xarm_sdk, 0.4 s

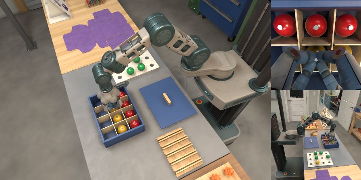R 664 -26 76, -1 0 -100, 66 75 0, 8, tips 0 -13 157, 14 0 156, 0 14 157, -13 0 157. Base. Camera 662 509 931, -14 -56 -82, -94 33 -7
arm.set_servo_cartesian([663.6, -26.2, 75.7, -179.8, -0.3, 139.0])
arm.set_gripper_position(40)
arm.move_thumb(0.0, -13.0, 157.3)
arm.move_index(13.9, 0.0, 156.4)
arm.move_middle(0.0, 13.6, 156.6)
arm.move_ring(-12.8, 0.0, 156.8)
base.move(0.0, 0.0, 0.0)

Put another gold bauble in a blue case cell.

arm.set_servo_cartesian([663.5, -27.2, 70.6, -179.9, -0.1, 139.0])
arm.set_gripper_position(24)
arm.move_thumb(0.0, -11.7, 156.7)
arm.move_index(12.7, 0.0, 156.3)
arm.move_middle(0.0, 11.8, 155.8)
arm.move_ring(-10.8, 1.0, 155.8)
